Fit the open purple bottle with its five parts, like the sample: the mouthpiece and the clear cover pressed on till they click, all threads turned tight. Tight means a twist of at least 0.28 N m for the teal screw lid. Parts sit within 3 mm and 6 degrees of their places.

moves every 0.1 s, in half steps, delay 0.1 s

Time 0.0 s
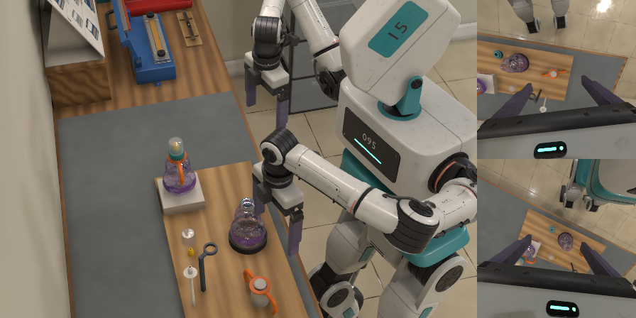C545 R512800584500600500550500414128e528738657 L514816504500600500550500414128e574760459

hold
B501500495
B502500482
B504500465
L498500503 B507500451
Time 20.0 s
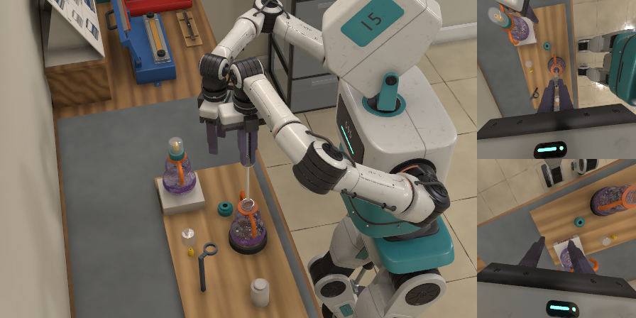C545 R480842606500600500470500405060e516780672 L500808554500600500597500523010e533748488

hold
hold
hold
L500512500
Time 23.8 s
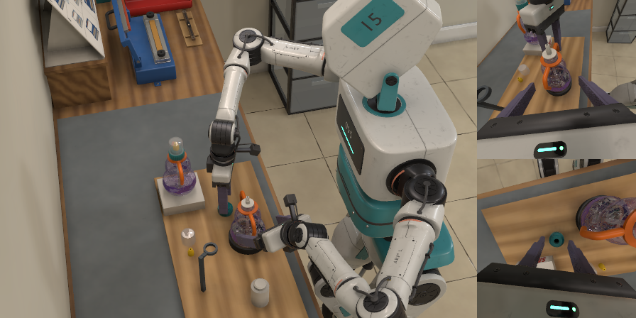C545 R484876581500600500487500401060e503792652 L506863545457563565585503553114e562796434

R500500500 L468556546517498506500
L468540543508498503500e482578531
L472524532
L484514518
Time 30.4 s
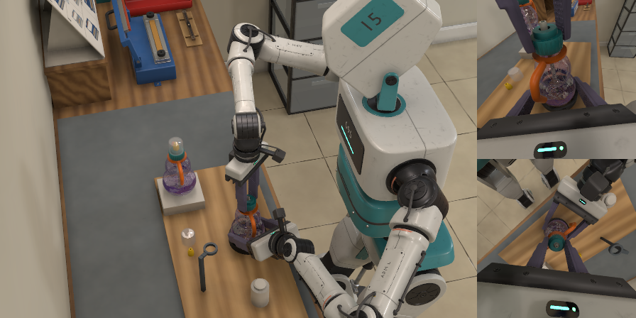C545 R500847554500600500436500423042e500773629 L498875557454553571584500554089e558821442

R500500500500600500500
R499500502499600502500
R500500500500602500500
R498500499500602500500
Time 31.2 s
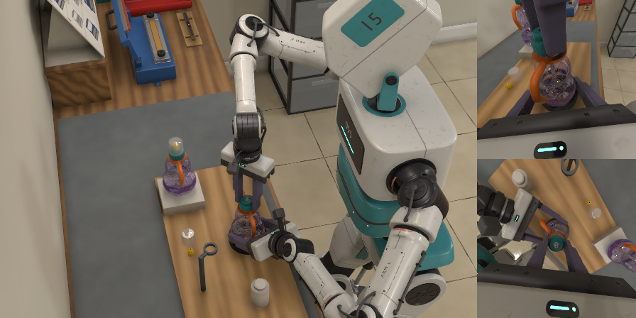C545 R500847554500600500422500563042e502766628 L498875557454553571584499554089e558821442

R499500502502602501500e510474492
R500500500502602501500
R500500500500602500500
R500500500500602500500
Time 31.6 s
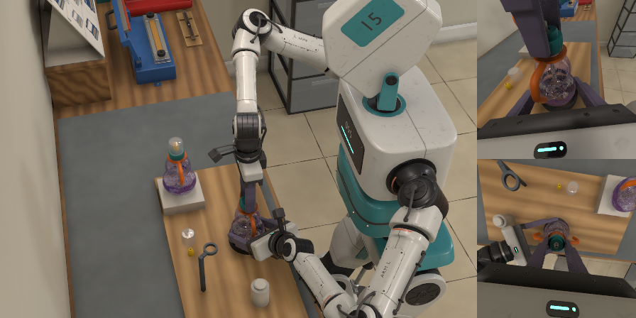C545 R500847554500600500489500599042e504761627 L498875557454553571584499554089e558820442

R500500500500600500500
R500500500500600500500e515472488
R500500500500602500500
R500500500500598500500
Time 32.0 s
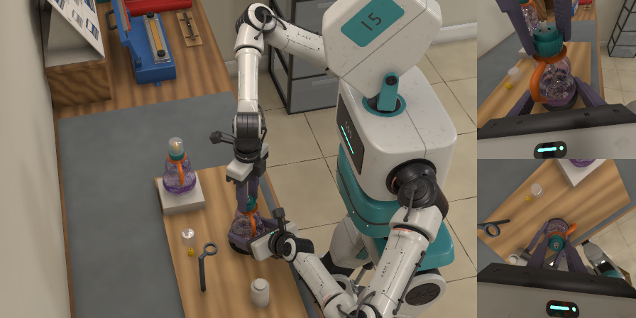C545 R500848554500600500562500579042e507756626 L498875557454553571584499554089e558820442

R500500500500576500500
R500500500500554500511
R500500500500534500500
R500500500500518500500
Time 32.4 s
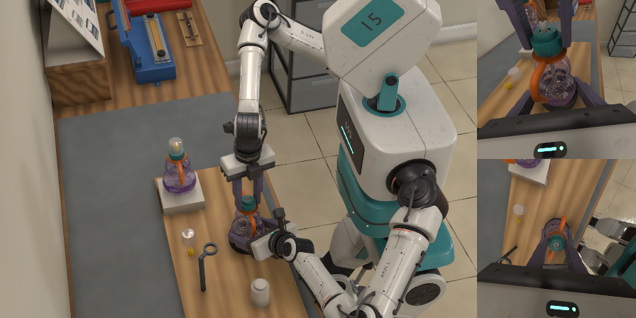C545 R500848554500600500593500537042e509752623 L498875557454553571584500554089e558821442

R500500500500508500500
hold
hold
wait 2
R500500500500462500500
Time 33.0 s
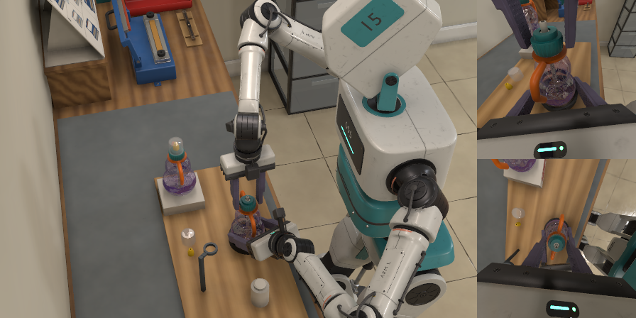C545 R500848554500600500595500531053e510751623 L498875557454553571584500555089e558821442

R500500500500422500500
R500500500500404500500
R500500500500400500500
R500500500500398500500
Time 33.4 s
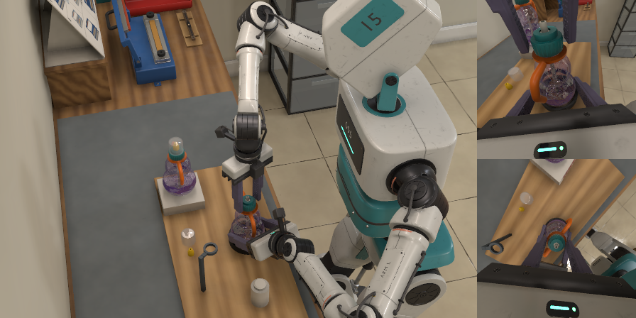C545 R500848554500600500569500572053e507755625 L498875557454553571584500555089e558821442

R499500502500396500500
R499500502500396500500e492518505
R500500500500398500500
R501500498500398500500
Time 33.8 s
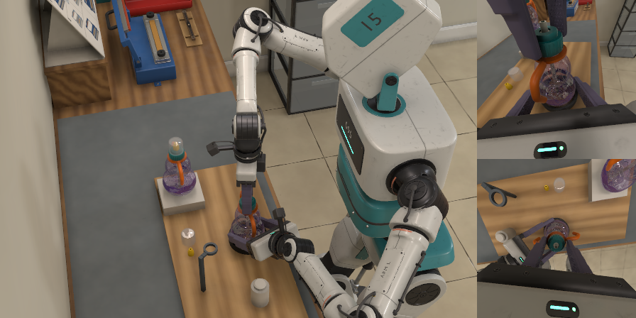C545 R500848555500600500497500600053e505761627 L498875557454553571584500555089e558821442

R500500500500398500500
R500500500500398500500
R500500500500396500500
R500500500500396500500
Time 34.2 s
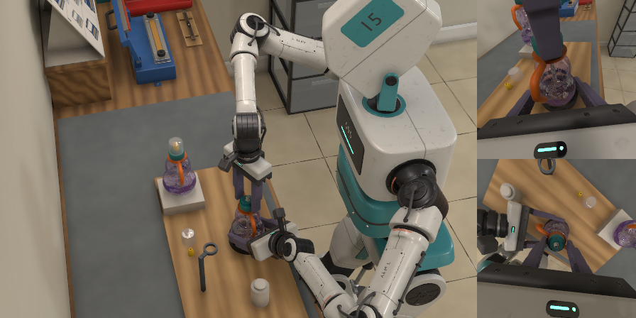C545 R500847554500600500427500569053e502766628 L498875557454553571584500555089e558821442

R500500500500398500500e495514504
R500502500500398500500
R500500500500396500500
R500500500500396500500
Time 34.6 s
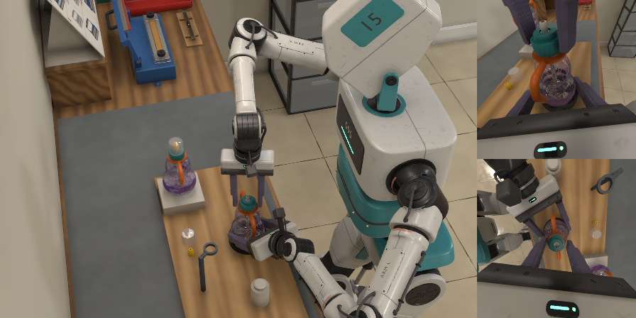C545 R500847554500600500400500496053e501770629 L498875557454553571584500555089e558821442

R500500500500398500500e497510501
R500500500500398500500
R500500500500396500500
R500500500500396500500
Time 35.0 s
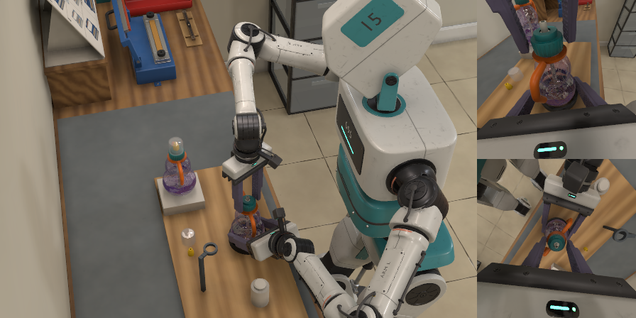C545 R500847554500600500433500426053e500773629 L498875557454553571584500555089e558821442

R500500500500398500500
R500500500500398500500
R500500500502398501500e498508499
R500502500502398501500
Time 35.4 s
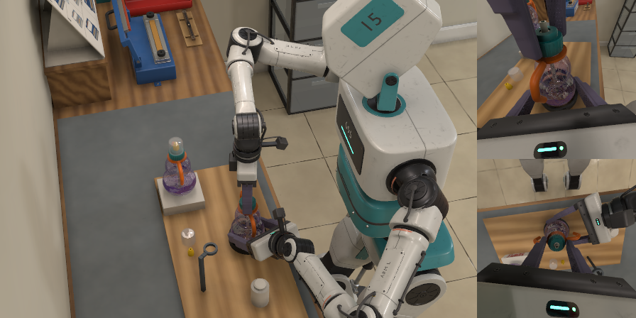C545 R500847554500600499506499400053e499777630 L498875557454553571584500555089e558821442

R500500500500402500460
R500500500500428500460
R500500500500460500460
R501500498500482500500
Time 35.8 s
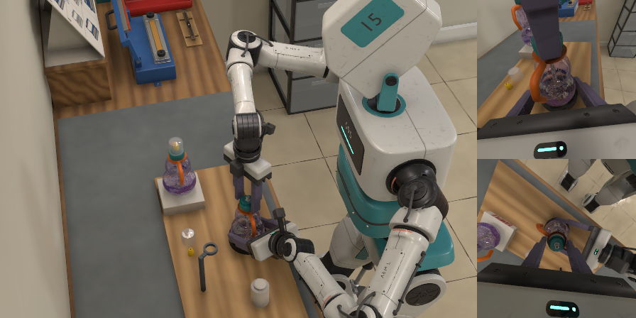C545 R499847555500600500568500426053e499779630 L498875557454553571584500555089e558821442

R500500500500500500460
R500500500500528500490
R500500500500554500490
R500500500500578500490e502486497
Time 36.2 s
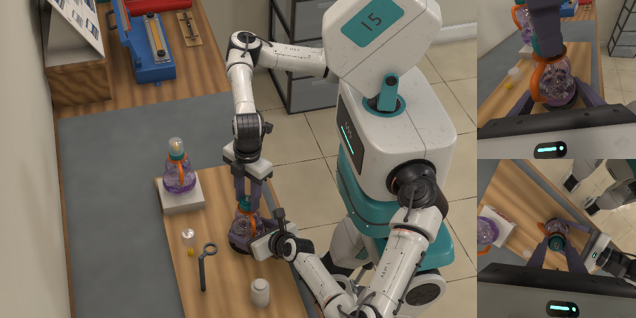C545 R500848554500600500567500426042e499780630 L498875557454553571584500554089e558821442

R500500500500594500500
R500502500500600500500
R500502500500602500500
R500500500500604500500e504482498
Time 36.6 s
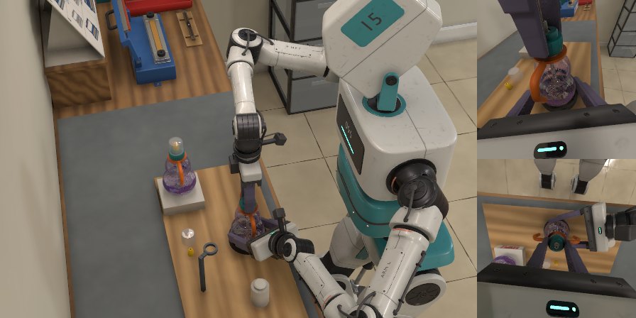C545 R500848554500600500506500400042e499777630 L498875557454553571584500554089e558821442

R500500500500602500500
R500500500500602500500
R500500500500602500500
R500500500500602500500e506480499
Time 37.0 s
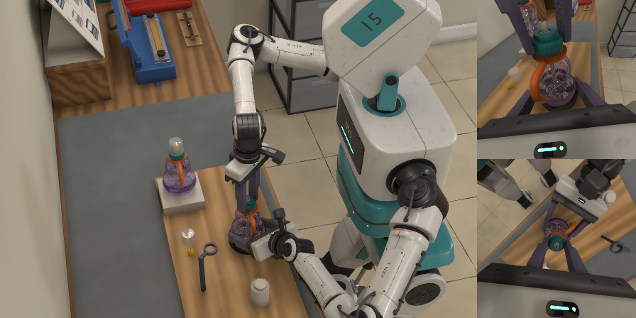C545 R500848554500600500433500426042e500774629 L498875557454553571584500554089e558821442

R500500500500602500500
R500500500500602500500
R500500500500602500500
R500500500500602500500
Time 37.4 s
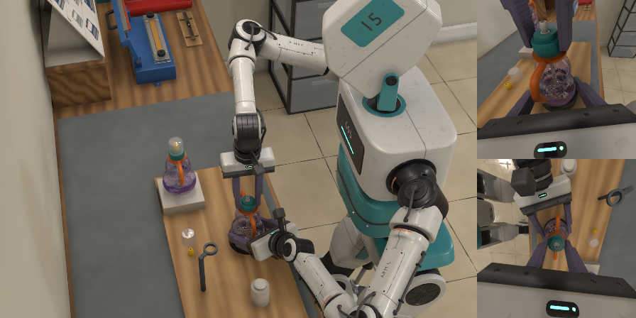C545 R500848554500600500400500494042e501770629 L498875557454553571584500554089e558821442

R500500500502602501500
R500500500502602501500e508476495
R500502500500602500500
R500500500500602500500
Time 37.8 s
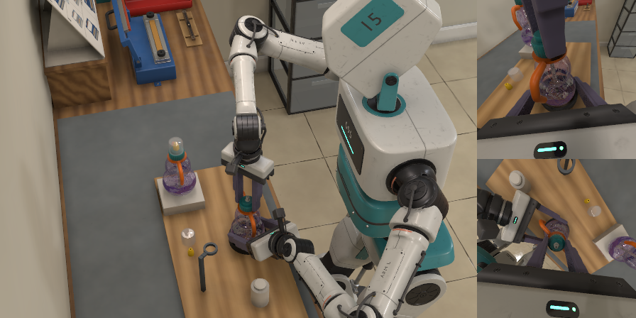C545 R500848554500600500425500567042e502766628 L498875557454553571584499554089e558821442

R500500500500602500500
R500500500502602501500e511472490
R500500500502602501500
R500500500500604500500
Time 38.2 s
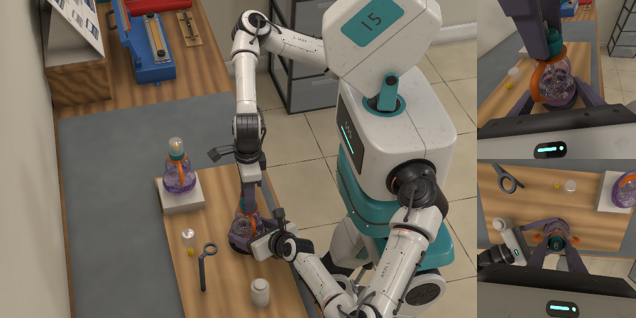C545 R500848554500600500494500600042e504762627 L498875557454553571584499554089e558821442

R499500502500604500500
R500500500500602500500
R500500500502598501500
R500500500502586501500e514474485
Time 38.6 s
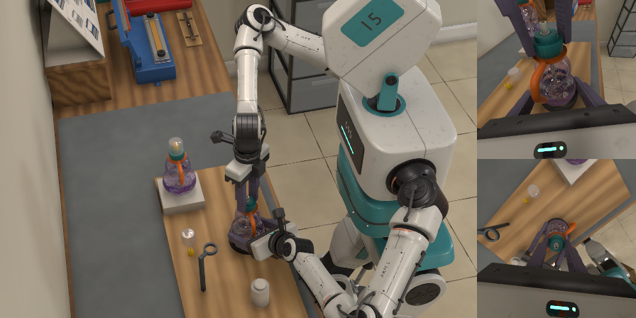C545 R500848554500600500567500574042e506757626 L498875557454553571584500554089e558820442

R500500500500570500500
R498500499498560499500
R498500499500548500500
R498500499500530500500
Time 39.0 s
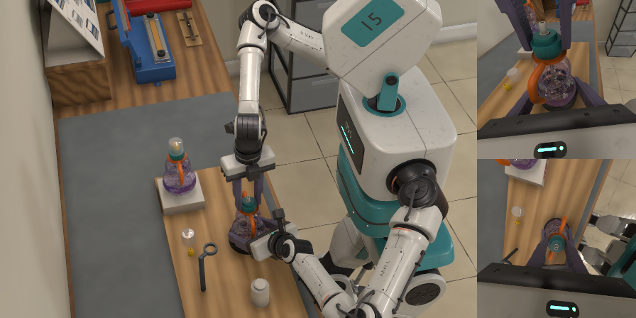C545 R500848554500600500595500530042e509752623 L498875557456553572585499552090e557819442

hold
hold
R499500502500506500512
R500498500
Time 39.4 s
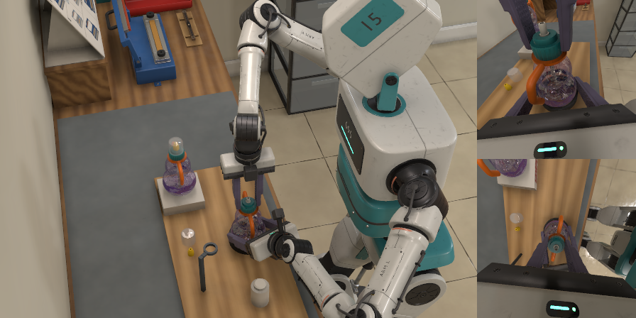C545 R500848554500600500598500520042e509752623 L498875557455553572585499553092e557819442

hold
R498498499
R500492500
R500484500
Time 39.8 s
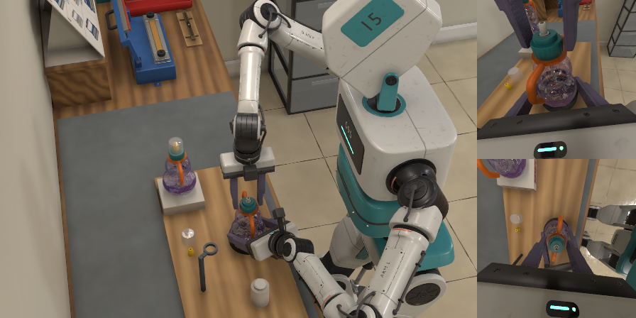C545 R500848554500600500598500518054e509751623 L498875557454553571584500554093e558821442

R500470500
R500458500
R490446496500498500500
R477446495500496500500
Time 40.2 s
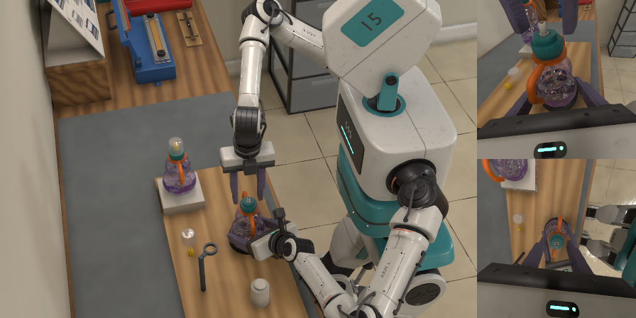C545 R500842554500600500599500517054e511749624 L498875557454553571584500555093e558821442

R452470486500496500500
R430502479500494500480
R417538474500492500500
R413566473500490500500
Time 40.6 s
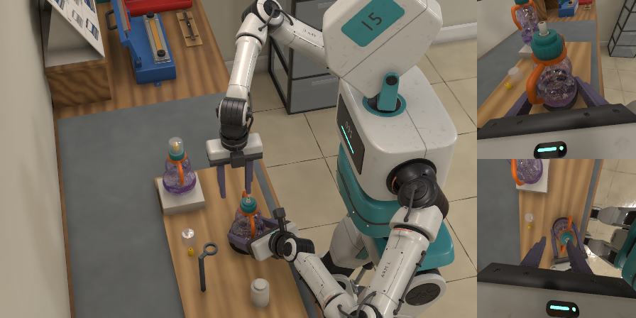C545 R490835551500600500598500521054e510751622 L498875557454553571584500555093e558821442

R418586476501488503500
R425596476500488504500
R433600479498490503500
R441600481499492502500
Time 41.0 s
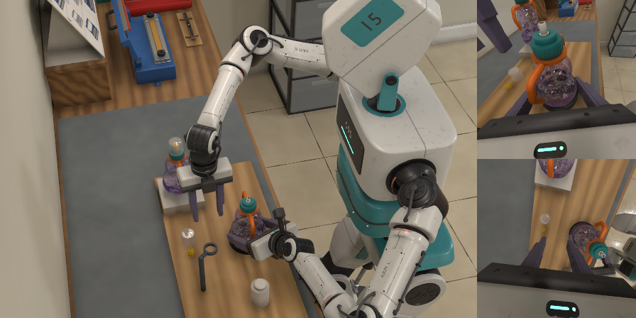C545 R472852546501600501596499529054e503766611 L498875557454553571584500555093e558821442

R455590488499492502500
R470572491
R483550494500498504500
R492532497
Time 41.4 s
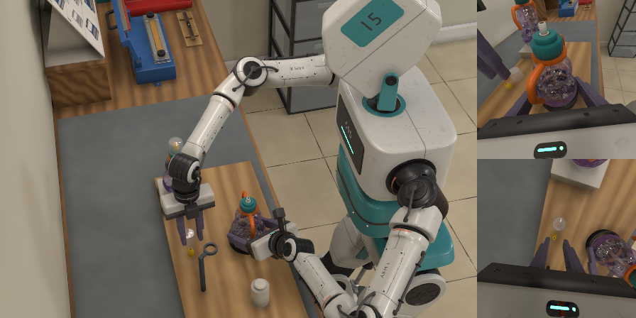C545 R462871543501600500594499534034e501782603 L498875557454553571584500555093e558821442

R498518499499498502500
R498508499
hold
hold
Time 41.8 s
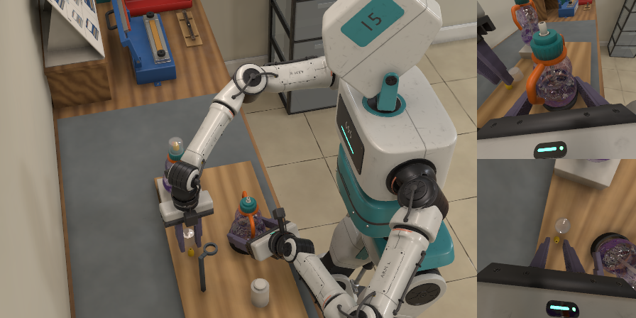C545 R461876543500600500594500535034e501785602 L498875557454553571584500555093e558821442

hold
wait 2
R502508501
R502516501
R500526500
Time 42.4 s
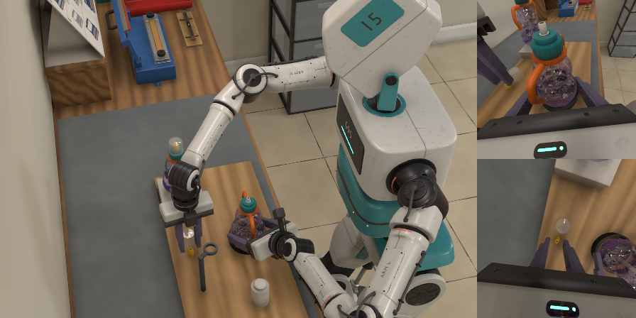C545 R461877543500600500594500535034e501785602 L498875557454553571584500555093e558821442

R498530499
R500522500
R500510500500502500466
R500504500
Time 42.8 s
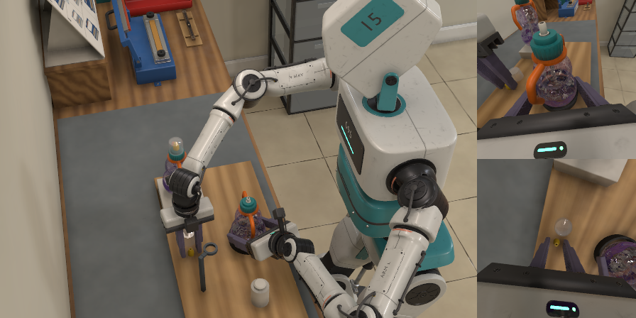C545 R461882542500600500594500535034e501789601 L498875557454553571584500555093e558821442

R500504500
hold
hold
hold
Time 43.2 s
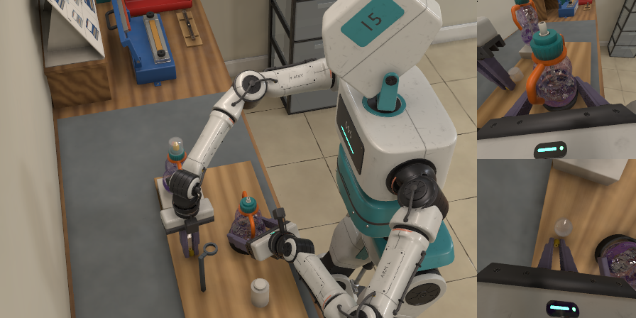C545 R461883542500600500594500534015e501789600 L498875557454553571584500555093e558821442

hold
R500492500
R502484501
R506468502
R514454504
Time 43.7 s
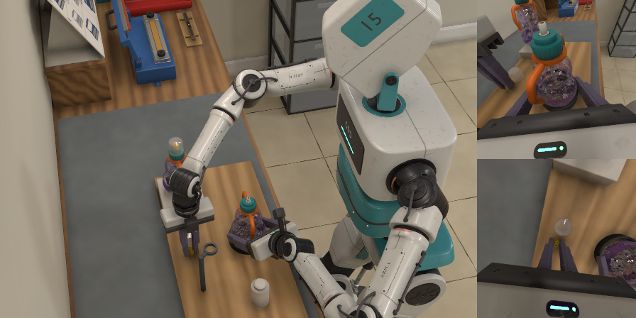C545 R461881542500600500594500534015e501788601 L498875557454553571584500555093e558821442

R525438506
R534426510
R546412513e510422532
R559402516
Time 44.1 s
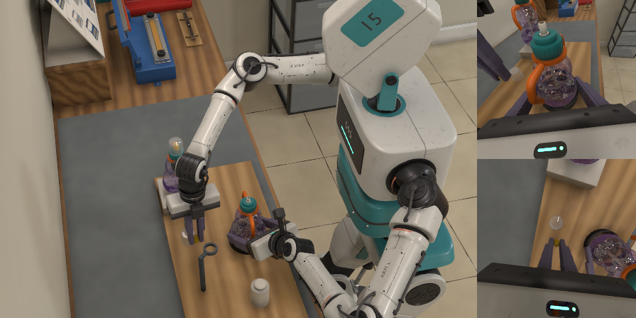C545 R466868544499600499594501534015e501777607 L498875557454553571584500555093e558821442

R568400519
R577402520
R585410523
R588424525
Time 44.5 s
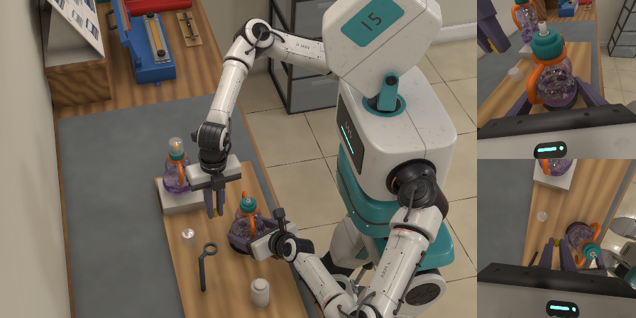C545 R480846548499600499594501534015e506758616 L498875557454553571584500555093e558821442

R581452521
R568480517
R541504510
R517518503
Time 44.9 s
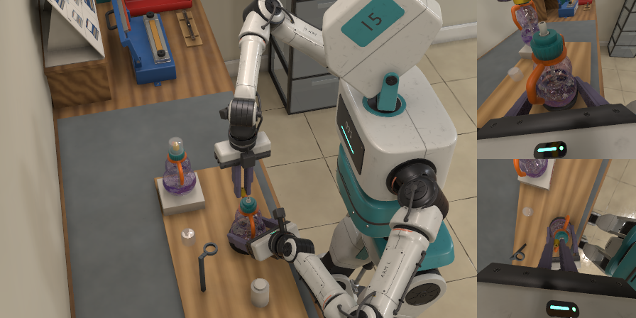C545 R498835553499600500594501534015e512748624 L498875557454553571584500554093e558821442

R503518502
R500510500
hold
hold
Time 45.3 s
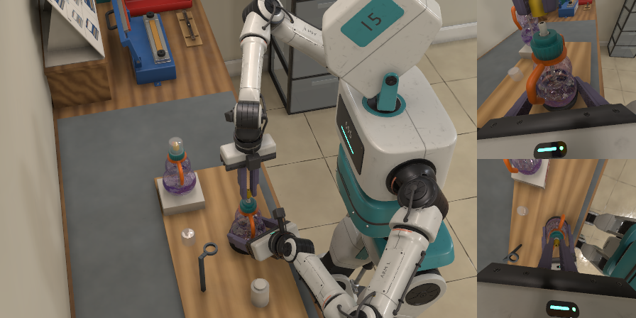C545 R500838553500600500594500534015e511749624 L498875557454553571584500555093e558821442

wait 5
R500504500
R500508500
R500510500
R502508501
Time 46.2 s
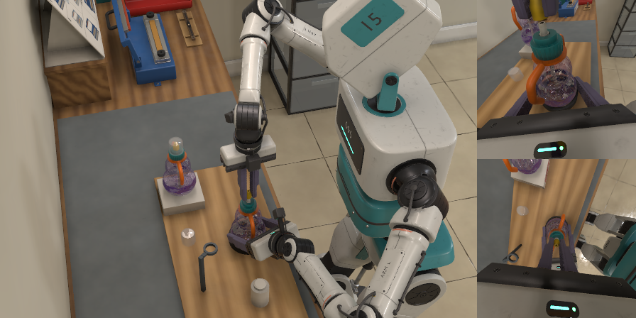C545 R500839553500600500594500534015e511749624 L498875557454553571584500555093e558821442

R502510501
R500512500
R500516500
R500518500
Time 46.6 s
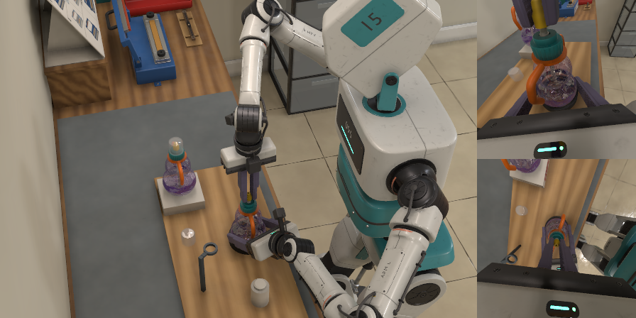C545 R500841553500600500594500534015e511750624 L498875557454553571584500555093e558821442

R499520502
R501522503 L502498501500500500490
L502498501500500500490
L500496500502500501490
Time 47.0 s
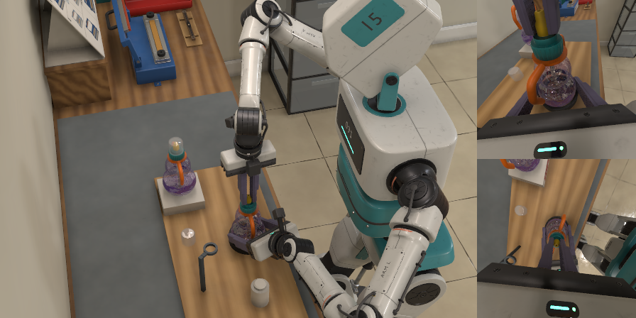C545 R500843553500600499594500534015e510750624 L498876557454554571584500555089e558821442

R500508500 L500498500502500501490
R500502500
R500498500
R500494500 L499498502
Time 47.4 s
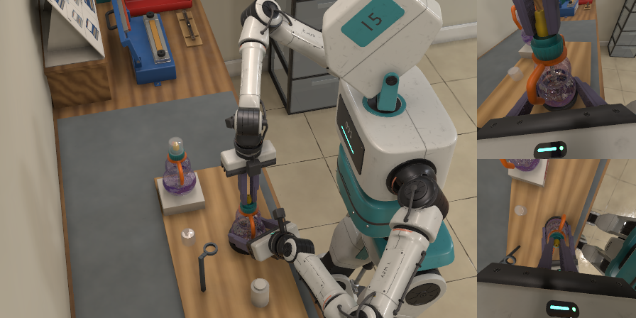C545 R500843553500600500594500534015e510750624 L498876557454553571584500555089e558821442

hold
R500496500
hold
hold
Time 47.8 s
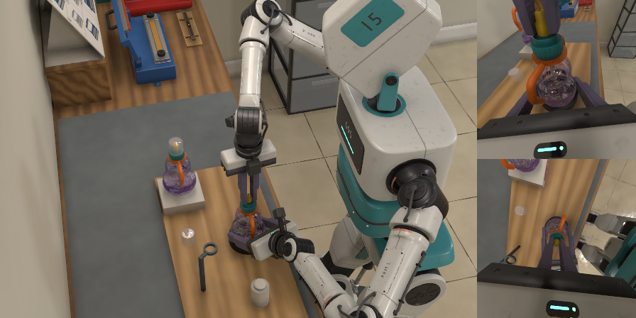C545 R500842553500600500594500534015e510750624 L498875557454553571584500555090e558821442

R500500500500500500519
R500502500
R500502500
L500500500
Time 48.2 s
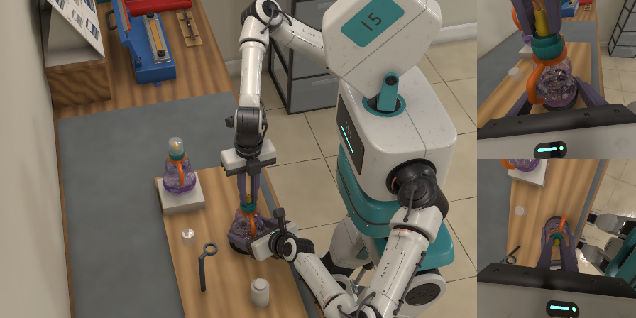C545 R500843553500600500594500534030e510750624 L498875557454553571584500555092e558821442

R500494500
R500486500
R500472500
R497460501500500500522
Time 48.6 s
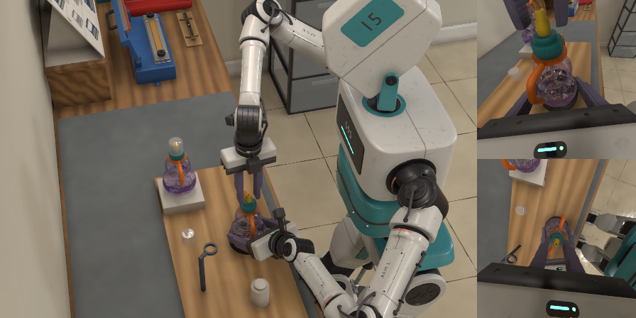C545 R500840553500600500594500534034e510750624 L498875557454553571584500555093e558821442

R487456501
R471464501
R442484501
R417508500
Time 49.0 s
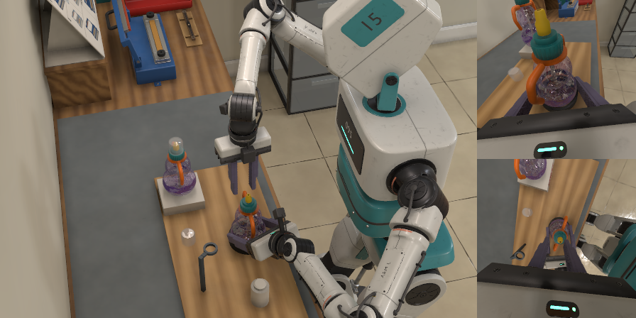C545 R495832553500600500594500534049e512748625 L498875557454553571584500555093e558821442

R405536501
R402560502
R411578503
R421590502
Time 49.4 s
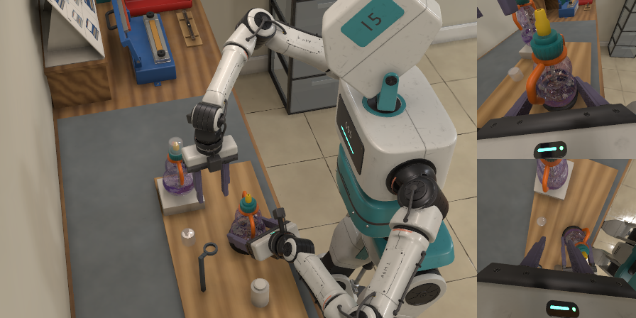C545 R475841554501600500594499534056e506757621 L498875557454553571584500555093e558821442

R433598500
R443602500
R462590500
R478572501
